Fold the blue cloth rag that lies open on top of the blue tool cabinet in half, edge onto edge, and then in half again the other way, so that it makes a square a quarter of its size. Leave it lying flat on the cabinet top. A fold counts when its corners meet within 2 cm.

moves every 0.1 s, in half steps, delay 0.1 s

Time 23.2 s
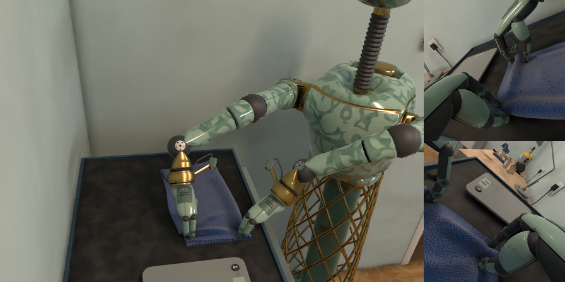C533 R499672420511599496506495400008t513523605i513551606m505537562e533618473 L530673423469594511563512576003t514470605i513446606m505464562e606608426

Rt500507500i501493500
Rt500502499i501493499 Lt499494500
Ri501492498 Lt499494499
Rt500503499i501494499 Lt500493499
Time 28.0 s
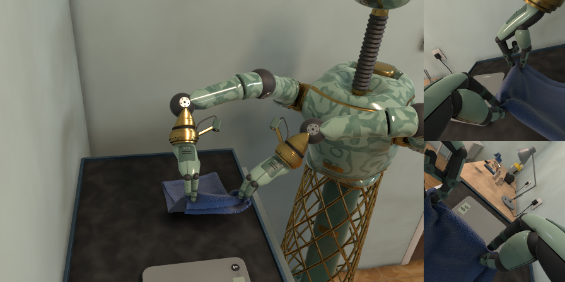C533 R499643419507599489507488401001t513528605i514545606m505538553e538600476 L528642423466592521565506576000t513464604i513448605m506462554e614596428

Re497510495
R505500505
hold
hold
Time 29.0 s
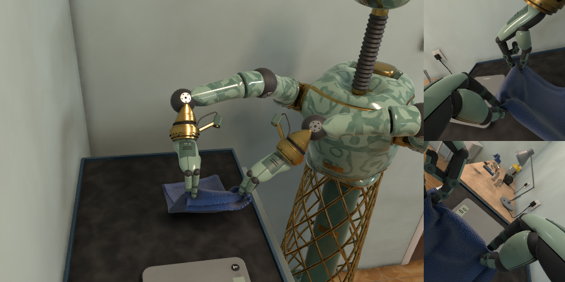C533 R499642420507599489506488401001t513528605i514545606m505538553e539600476 L528642423466592521565506576000t513464604i513448605m506462554e615595428

R499504524498500502500 L495502530502500500500
R491510547495500503500 L485504556506500501500
R486518560495500503500 L481510574505502503500
R484524564495500503500 L480518580505502503500t500491497i501509497
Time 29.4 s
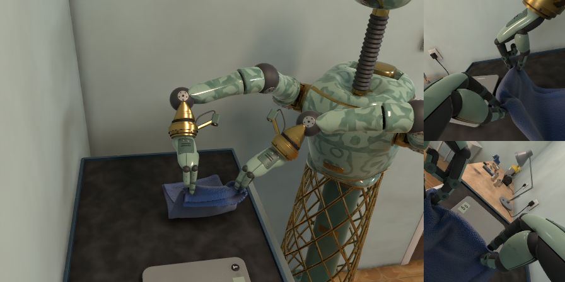C533 R497644426506599486507486401001t513528605i514545606m505538553e540598477 L525642430465591524565505576000t513464604i513448605m506462554e612595430

R484530564495500503500 L478530577507502504500t500492497i501508497
R484534560495502503500e481504510 L480540571509502504500t500491497i501509497
R486538554495502503500e478510507 L483548566508502502500t501489496i502510497m500500499
R487540550497500503500 L484550562508502502500t500492497i501508498
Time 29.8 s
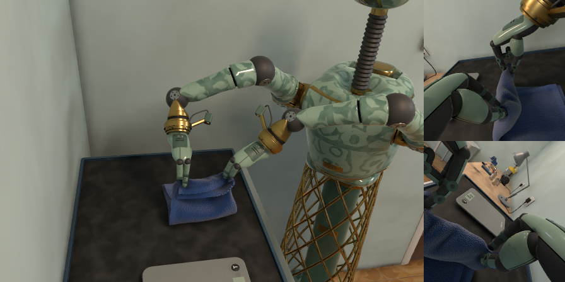C533 R492652440503598481506481402001t513528605i514545606m505538553e537595481 L519651449464589529566502575000t513463604i513448605m506462554e603597439

R489538547497500503500 L485546556507502504500e463536518
R490532543497500503500 L489542551505502503500e470544507
R494524536 L493532541m500500501e474544504
R496516526 L495522530502500500500e479538503
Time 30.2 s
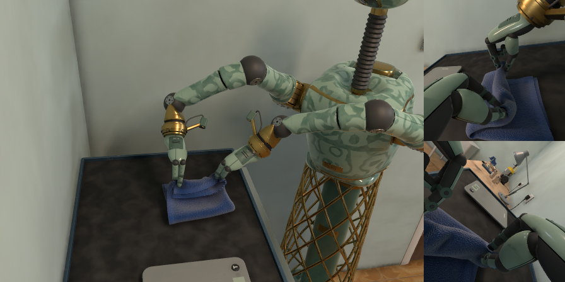C533 R489659449501598479507479402001t513528605i514545606m505538553e533596484 L516659459463587533567500574000t513464605i513448605m506462553e598602442

R501508515 L500510516e487524501
Le494512501
L506500501
hold
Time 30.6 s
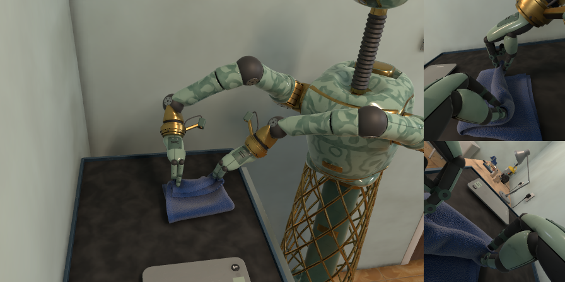C533 R488661451501598479507479402001t513528605i514545606m505538553e531597485 L515661462463587534567500574000t513464605i513448605m506462554e595606442

hold
hold
R502498500
R500498500
hold
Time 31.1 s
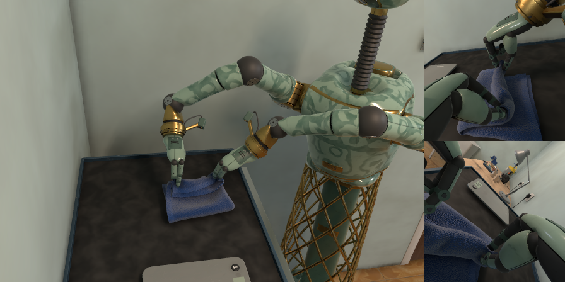C533 R488660451501598480507480402001t513528605i514545606m505538553e531597485 L515661462463587534567500574000t513464605i513448605m506462554e595606442

hold
hold
R504512499 L509514498e496520491
R504526499 L510528494e496534483
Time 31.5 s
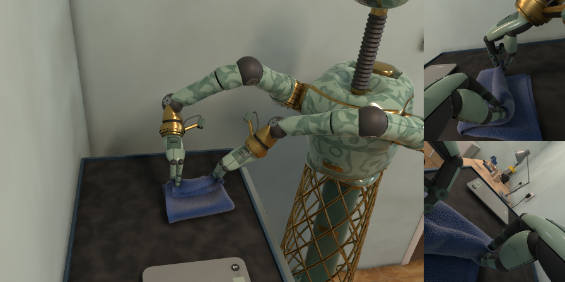C533 R488661451501598480507480402001t513528605i514545606m505538553e531597485 L515663462463587534567500574000t513464605i513448605m506462554e595607441

R502532498 L508532492e495532487
R502528498 L508528492
R504516499 L509516498
hold
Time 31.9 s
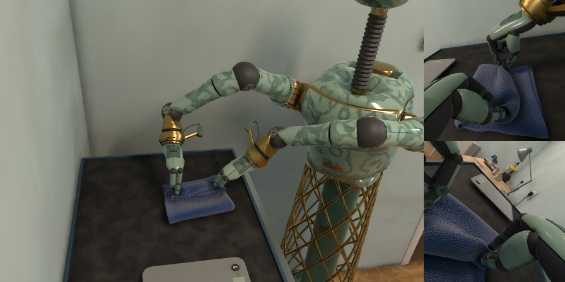C533 R487667450501598480507480402001t513528605i514545606m505538553e529600484 L515668460463586534567500574000t513464605i513448605m506462554e595611439

L506500501
R504498501
hold
hold
L504500499
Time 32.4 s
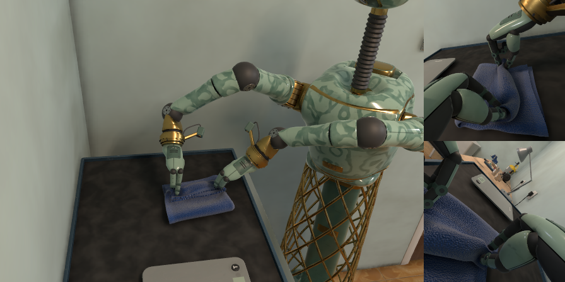C533 R487667450501598480507480402001t513528605i514545606m505538553e529600484 L516668460463587534567500574000t513464605i513448605m506462554e595611439

R504500499 L504500499
L504500499
hold
R504500501
hold
Rt501516494i503484493m500500501 Lt500494498i501506498
Rt501503498i501499498m500499504 Lt500506500i500497500m500501504
R504498501t500489500i499517501m500499508 L506498501t500519500i500488500m500502505
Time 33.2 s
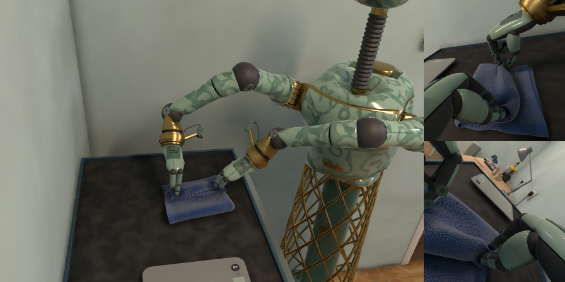C533 R487667450501598480507480402001t513529605i514546606m505538553e529601484 L516668460463587534567500574000t513464605i513448605m506462554e595611439

R504496501t500484500i499520500 L504496501t500523500i500485500m500501505
R503494503t500482500i499520499m500500506 L504494501t500520500i500485500
R503494505t500489499i500511498m500499503 L503494503i500489499m499499504
R503494507t500496500i500504499m500500502 L505494507t500504500i500495500
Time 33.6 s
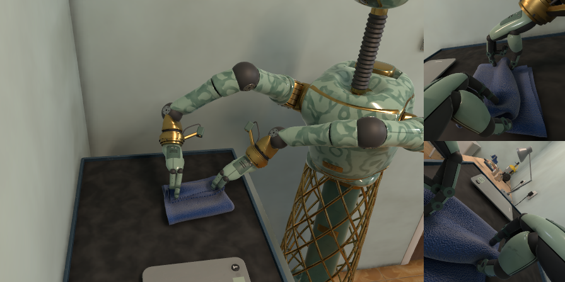C533 R487666450501598480507480402025t513513605i513566606m505537561e529600484 L516667460463587534567500574024t513486605i513434605m506464559e595611439

R502494509 L502496509i499500500
R501494513i500499500 L501496513502500502500i500503501
R500496518t500501500 L500496516506500508500i500503500
R497498524 L502494519510500512500
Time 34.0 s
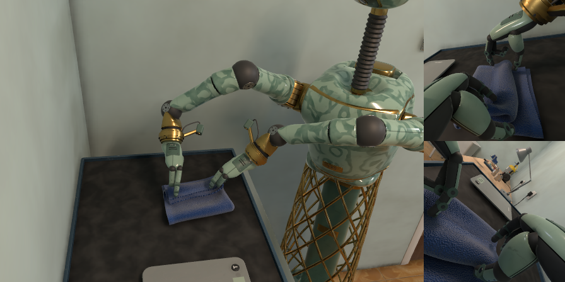C533 R487665452501598480507480402028t513511605i513567605m505537562e528599486 L515666462462586534567500574028t513488605i513432605m505463562e595611440

R493498531 L501490521513500515500
R491494541 L504478519511500513500
R489486551 L509460514
R491472551 L515446505
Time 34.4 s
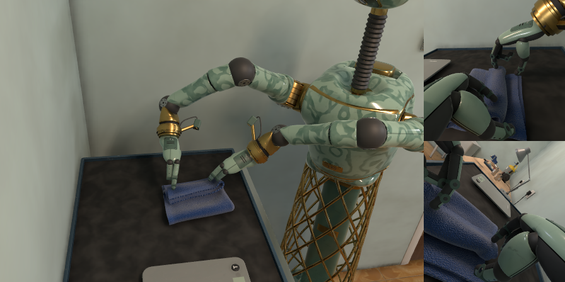C533 R484664460501598479507479402027t513512604i513567605m505537562e525598490 L514662466454579541567500574027t513488605i513434605m505463562e596609438

R493454541e494492519 L521440497
R495442530500500500500e501488515 L529440490498500498500
R501436523e503484515 L533444483495500495500
R503436521e505482515 L536448477494500492500
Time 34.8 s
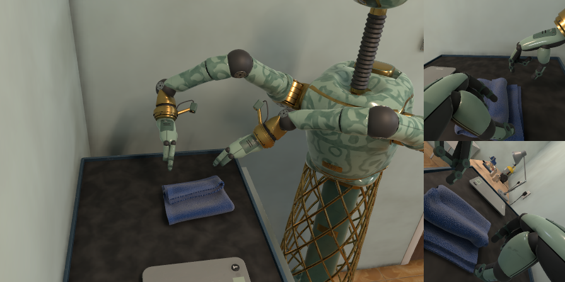C533 R482654468501598479506479402027t513512604i513567605m505537562e527593494 L518649465455580540567500574027t513488605i513434605m505463562e602600437

R504436519e505484515 L536452477494500492500
R504440517 L535456479494500492500
R507446516 L533460481494500492500
R507450516 L529464482495500495500
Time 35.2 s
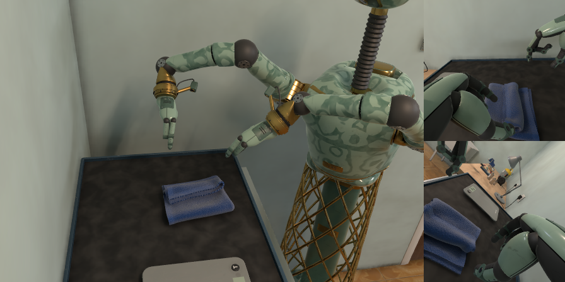C533 R482642472501598479507479402027t513512604i513567605m505537562e529590497 L525640460459584536567500575027t513488605i513434605m505463562e607595435

R505454513 L526468485495500495500
R504468509 L521478488
R505486503 L512490494
hold
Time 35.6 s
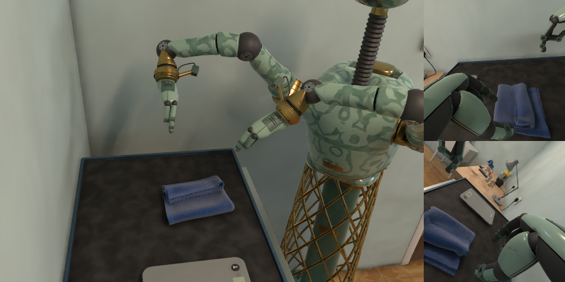C533 R482632475501598479507479402027t513512604i513567605m505537562e530586500 L530633457462586534567500575027t513488605i513434605m505463562e613591433

L502500500
hold
R513510497500498500500 L508500500
R526526485500494498500 L513500495
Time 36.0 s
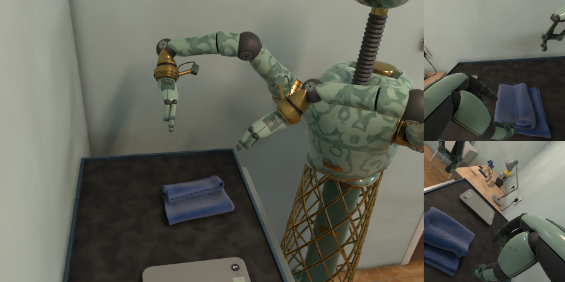C533 R482632474502598479507479402027t513512604i513567605m505537562e531586499 L530633457463586534567500575027t513488605i513434605m505463562e613591433

R539544474503492495500e503514468 L519500490
R549558466504490493500e505518460 L523500487
R554566461504488493500e504520462 L526500485
R554568461504486493500e504524464 L525500487
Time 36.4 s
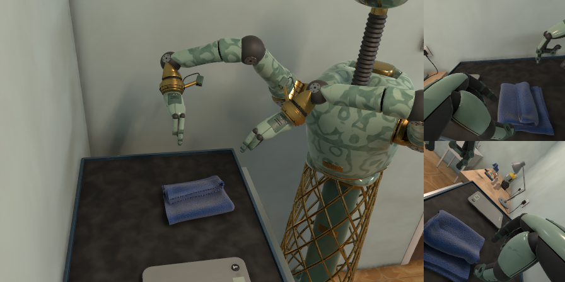C533 R489641469506598481511481403027t513512604i513567605m505537562e533588494 L533633455462586534567500575027t513488605i513434605m505463562e615591431

R548568468504488493500e497528467 L523500489
R538566476504490493500 L523500491
R526564483 L521500490
R517556489 L518500492
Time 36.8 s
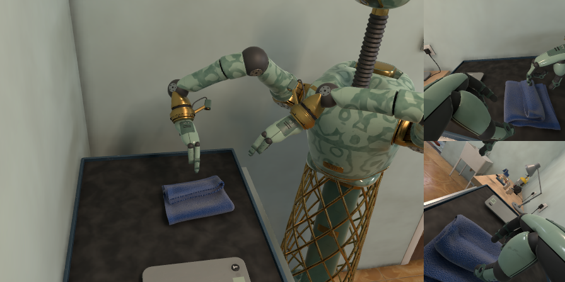C533 R500658461514598485520483403027t513512604i513567605m505537562e533594486 L538633451462586534567500575027t513488605i513434605m505463562e621590428

R510546494 L514500493
R507534495 L512500494
R504522499 L509500498
R504508501 L506500499
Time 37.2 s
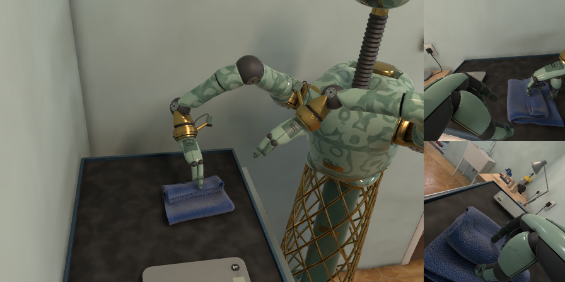C533 R501668460514598485520483403027t513512604i513567605m505537562e531597485 L540633450462586534567500575027t513488605i513434605m505463562e623591427

hold
hold
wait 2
R504502501t500505500i500495500
hold
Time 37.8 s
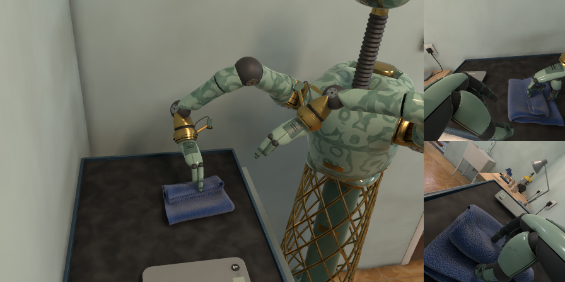C533 R501668460514598485520483403027t513512604i513567605m505537562e530597485 L540633449462586534567500575027t513488605i513434605m505463562e623591427

hold
R504500501t500504500i500496500
Rt500504500i500496500
Ri500496500
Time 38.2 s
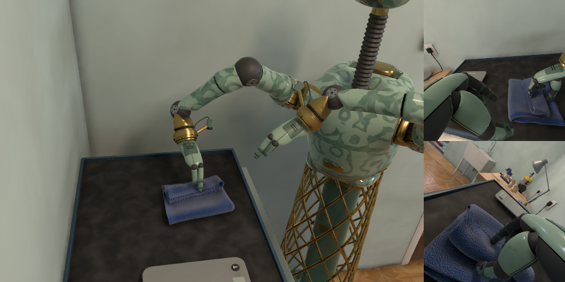C533 R501669460514598485519483403019t513517604i513562605m505537562e530597485 L540633449462586534567500575027t513488605i513434605m505463562e623591427

Rt500504500i500496500
Rt500504500i500496500
Rt500504500i500496500
Rt500504500i500495500
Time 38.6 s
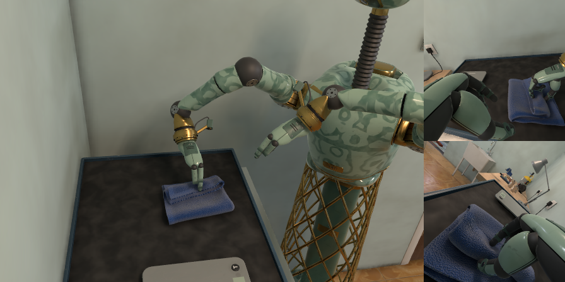C533 R501669460514598485519483403013t513522605i513558605m505537562e530597485 L540633450462586534567500575027t513488605i513434605m505463562e623591427

Rt500504500i500495500
Rt499504500i500495500
Rt499504500i500494500
Rt499505500i500494500
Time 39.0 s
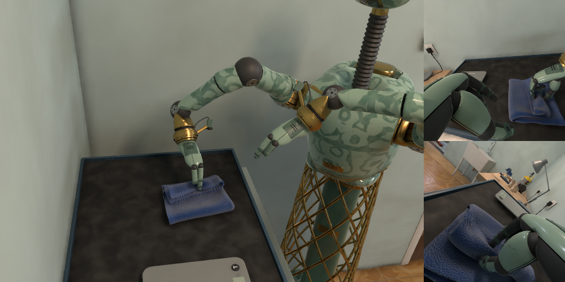C533 R501669460514598485520483403008t513525605i513554606m506537562e530597485 L540633449462586534567500575027t513488605i513434605m505463562e623591427

Rt500505500i501493500
R502498500t500505500i501493500
R502486500t500506500i501492499e503504495
R504472501t500507499i501490498
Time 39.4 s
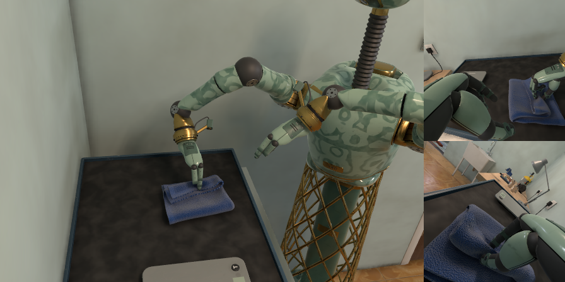C533 R501668460514598485519483403002t512529605i513550607m505537562e530597485 L540633449462586534567500575027t513488605i513434605m505463562e623591427

R507466497t500508499i501490497
R508466492t501508498
R509474486t501515495i502485495m500500498
R510484484t502521492i504480492m500500497
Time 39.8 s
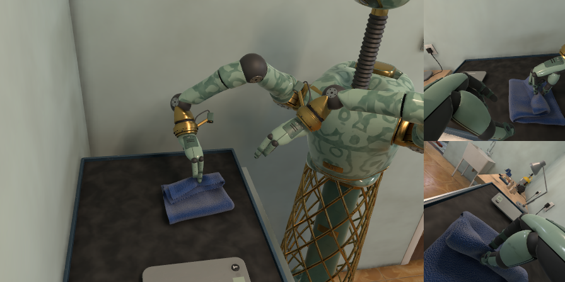C533 R501662459514598485519483403000t512529606i513547606m505537562e533594485 L540633450463586534567500575027t513488605i513434605m505463562e623591427

R508492483t502522492i504478491
R507498487m500500497
R506500493m500500497
hold
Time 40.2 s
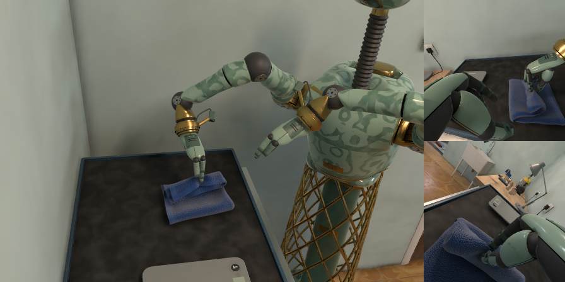C533 R502660455514598485520483403000t513530606i514546606m506537559e535594484 L540633449462586534567500575027t513488605i513434605m505463562e623591427

Rm500500497
hold
Rm500500498
Rm500500498
R504494499m500500498
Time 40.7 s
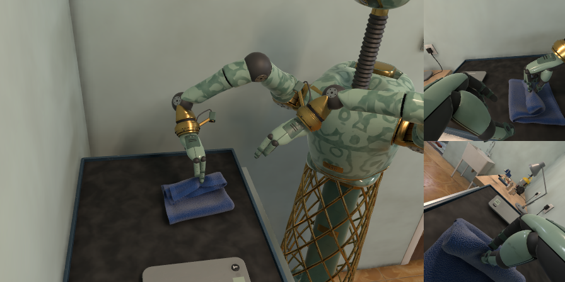C533 R502660455514598485519483403000t513530606i514546606m506537555e535594484 L540633450462586534567500575027t513488605i513434605m505463562e623591427

R508482494
R509474488m500501498
R510474482500504500500
R511480480500508500500
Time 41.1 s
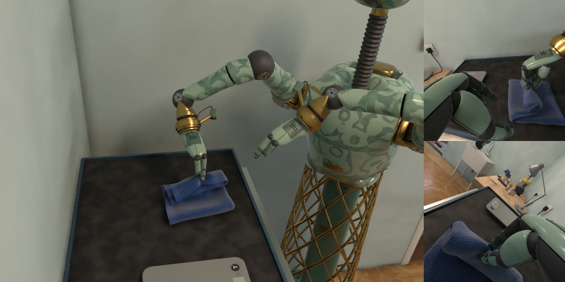C533 R503656453514598485519483403000t513530606i514546606m506537553e537592484 L540633450463586534567500575027t513488605i513434605m505463562e623591427

R511488478500510500500
R510494484500508500500e511506486
R506496493
hold
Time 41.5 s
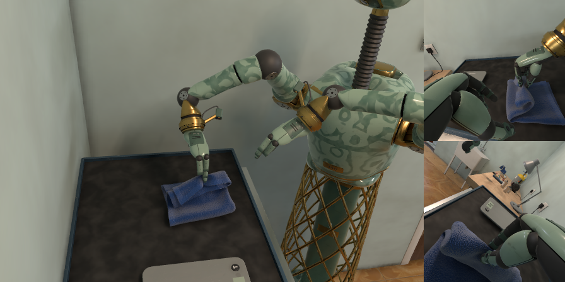C533 R505654449513598485513483402000t513530606i514546606m506538552e541591482 L540633449462586534567500575027t513488605i513434605m505463562e623591427

L503500503
hold
hold
R503512507
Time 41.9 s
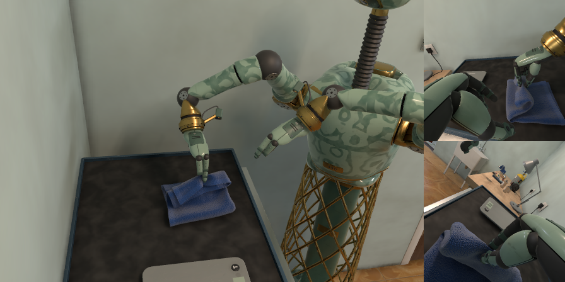C533 R504654449513598485513483402000t513530606i514546606m506538552e541591482 L540633450463586534567500575027t513488605i513434605m505463562e623591427

R501526513
R498532516498500500500
R498530518
R498530520496500499500
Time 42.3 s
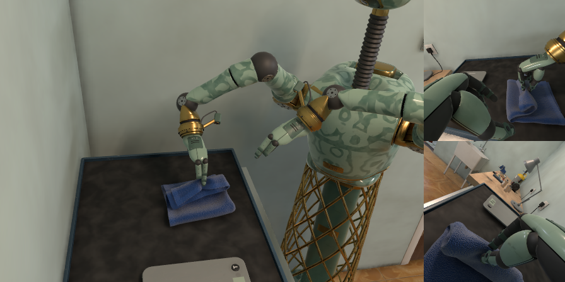C533 R504660452513598484513482403000t513530606i514546606m506538552e538593482 L540633450462586534567500575027t513488605i513434605m505463562e623591427

R498528520492498500500
R498526518492498500500
R498524516494500499500
hold
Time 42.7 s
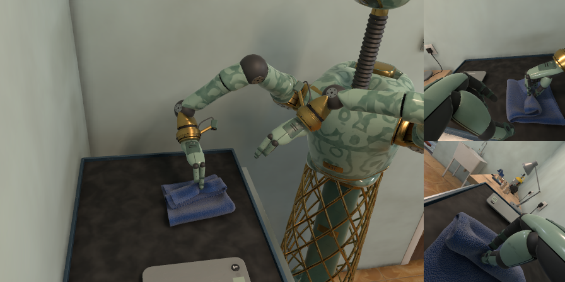C533 R502666455514597478514476404000t513530606i514546606m506538552e532596485 L540633450462586534567500575027t513488605i513434605m505463562e623591427

R503504503
R504500501500500502500
Re500508492
R504498501
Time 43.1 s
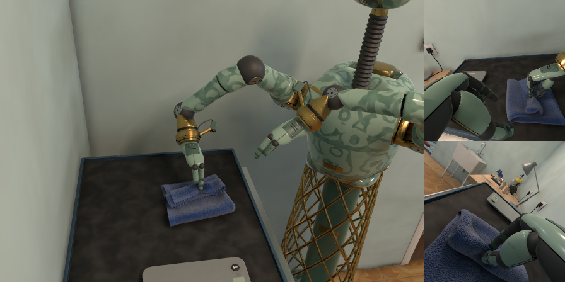C533 R502667455514597478513476404000t513530606i514546606m506538552e532596484 L540633450462586534567500575027t513488605i513434605m505463562e623591427

hold
Rt502521492
Rt501511496i502490496m500499502
Rt500491499i499511500m500498506
Rt500477499i499523500m500500507
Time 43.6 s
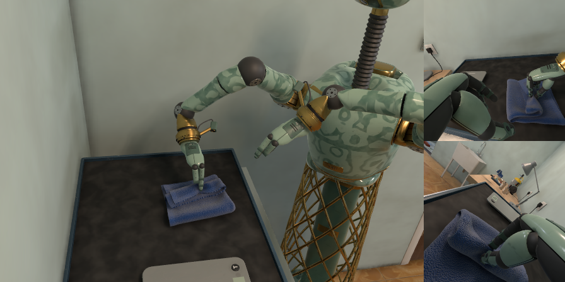C533 R502667455514597478514476404000t513530606i514547606m506537553e532597484 L540633450463586534567500575027t513488605i513434605m505463562e623591427

Rt500474499i499524499m500500508
Ri499521498m500499503
Rt500491499i500510499m500500503
Ri500504500
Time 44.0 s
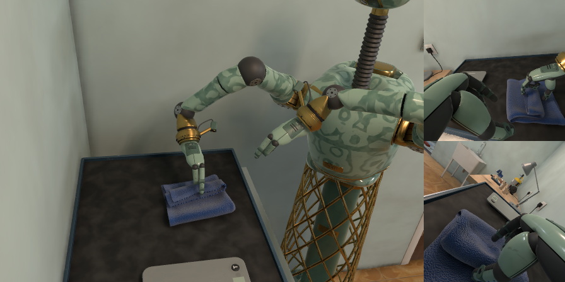C533 R502666455514597478514476404037t513505605i513573605m506536561e532597484 L540633450462586534567500575027t513488605i513434605m505463562e623591427

hold
Rt500501500i500499500
hold
R504498501
R504496501
R504494501
R504492501
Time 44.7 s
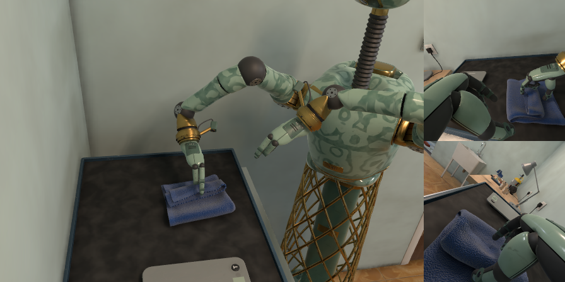C533 R502666455514597478514476404036t513506604i513573605m506537562e532596484 L540633450462586534567500575027t513488605i513434605m505463562e623591427

R504490501
R504488501
R504490499506498501500
R503494495514496503500
